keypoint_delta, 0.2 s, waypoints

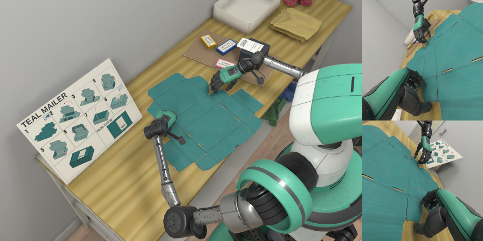R 203 1128 996, -22 97 9, -92 -18 -34, 48, tips 15 15 124, 21 78 125, 4 78 125, -12 79 122, -28 81 109. L -38 1127 776, -8 97 22, -42 17 -89, 48, tips 15 -16 125, 21 -78 126, 4 -78 126, -12 -79 122, -27 -81 109. Base. Camera 1149, 1 81 59, 100 -1 0

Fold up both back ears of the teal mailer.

R492500492504502502496500499t500500500i500500500m500500500r500500500 L508500507498501496502500504t500500500i500500499m500499500r500500500 B500500500
